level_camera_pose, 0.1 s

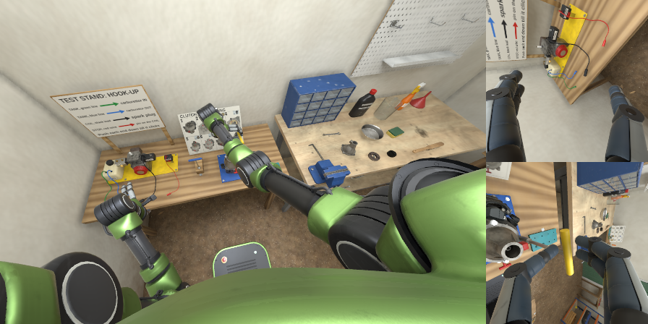R -27 687 599, 75 61 26, 58 -79 18, 25, tips 0 -22 145, 12 21 146, -12 20 146. L -457 686 234, -46 65 61, 39 76 -51, 126, tips 0 75 145, 12 -74 147, -12 -74 147. Base. Head -12 58. Camera 1833, 0 85 53, 100 0 0
R493672400575561526558421518025t500500500i500500500m500500500 L386672309454565561539576449126t500500500i500500500m500500500 B500500500 E500500

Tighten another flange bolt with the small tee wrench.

R491667399575561528557420520025t500500499
